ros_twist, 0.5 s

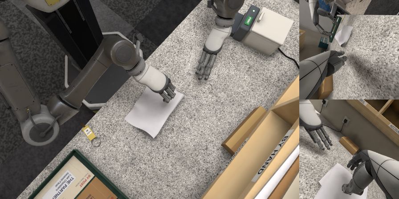R 491 -32 101, 15 -1 -99, 97 18 15, 54, tips 13 16 134, 24 87 135, 6 87 136, -11 88 131. L 566 229 40, 45 7 -89, -3 100 7, 38, tips 31 -105 101, 28 -152 108, 5 -165 110, -19 -157 105. Camera 623 -233 953, -15 17 -97, 75 66 -1

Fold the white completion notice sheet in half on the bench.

right_twist: {linear: {x: 0.019, y: 0.087, z: -0.053}, angular: {x: 0.07, y: -0.27, z: -0.49}}
right_gripper: {position: 0.057}
right_thumb: {thumb_x: 0.000, thumb_y: -0.004, thumb_z: 0.000}
right_index: {index_x: 0.000, index_y: 0.000, index_z: 0.000}
right_middle: {middle_x: 0.000, middle_y: 0.003, middle_z: 0.000}
right_ring: {ring_x: 0.000, ring_y: 0.000, ring_z: 0.000}
left_twist: {linear: {x: 0.005, y: 0.012, z: -0.006}, angular: {x: -0.01, y: 0.01, z: 0.00}}
left_gripper: {position: 0.038}
left_thumb: {thumb_x: 0.000, thumb_y: 0.000, thumb_z: 0.000}
left_index: {index_x: 0.000, index_y: 0.000, index_z: 0.000}
left_middle: {middle_x: 0.000, middle_y: 0.000, middle_z: 0.000}
left_ring: {ring_x: 0.000, ring_y: 0.000, ring_z: 0.000}
